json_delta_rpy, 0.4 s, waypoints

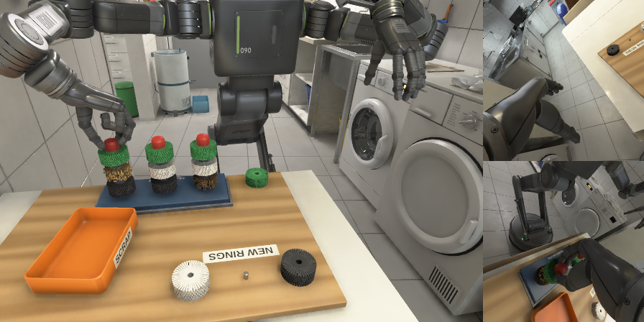R 454 -411 166, 0 0 -100, -50 87 0, 20, tips 14 30 124, 23 64 125, 5 65 124, -10 42 56, -22 42 51. L 481 183 259, 0 0 -100, -100 0 0, 96, tips 15 12 123, 21 -106 124, 4 -106 125, -13 -107 122, -28 -104 102. Base. Camera 1025 -252 421, -85 18 -49, 20 98 1

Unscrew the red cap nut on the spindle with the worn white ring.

{"right": {"position": {"x": -0.7, "y": 0.2, "z": 0.3}, "rotation": {"roll": -0.6, "pitch": -0.4, "yaw": -40.0}, "grip": 0.26, "thumb": {"thumb_x": 0.1, "thumb_y": -2.9, "thumb_z": 0.4}, "index": {"index_x": 0.2, "index_y": 3.5, "index_z": 0.2}, "middle": {"middle_x": -0.7, "middle_y": 2.2, "middle_z": 0.1}, "ring": {"ring_x": -0.5, "ring_y": -0.5, "ring_z": 0.6}, "little": {"little_x": 0.4, "little_y": 0.0, "little_z": -0.1}}, "left": {"position": {"x": -0.4, "y": 0.0, "z": 0.2}}}
